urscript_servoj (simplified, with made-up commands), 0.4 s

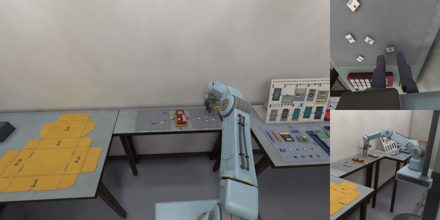R joints 21 72 21 45 -44 77 -127, 743 -172 847, 0 -1 -100, 98 18 0, 19. Torso joints 542. Camera 23 181 1536, 73 -4 -68, -5 -100 0
servoj([0.3677, 1.2640, 0.3651, 0.7876, -0.7690, 1.3443, -2.2148])
rq_move(189)
set_torso([0.542])

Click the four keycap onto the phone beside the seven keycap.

servoj([0.3692, 1.3063, 0.3683, 0.7628, -0.7642, 1.3232, -2.2241])
